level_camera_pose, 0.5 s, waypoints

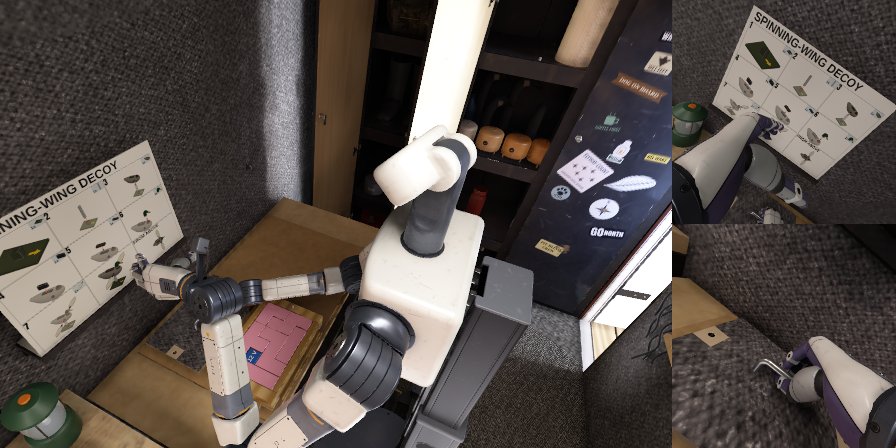R -356 1036 732, -34 94 3, -91 -34 25, 0, tips 16 45 122, 22 53 125, 5 48 122, -12 48 122, -27 51 109. L -331 620 588, -25 36 90, 96 3 26, 96, tips 15 12 123, 21 -106 124, 4 -106 125, -13 -107 122, -28 -104 102. Base. Camera 1841, 4 65 76, 100 -7 0
R411759433466594503409466525000t500500500i500500500m500500500r500500500l500500500 L417655397475536590596503526096t500500500i500500500m500500500r500500500l500500500 B500500500

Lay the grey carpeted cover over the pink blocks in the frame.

R412745433466594503409466525000t504532482i497477489m500496497r500501500l502498499
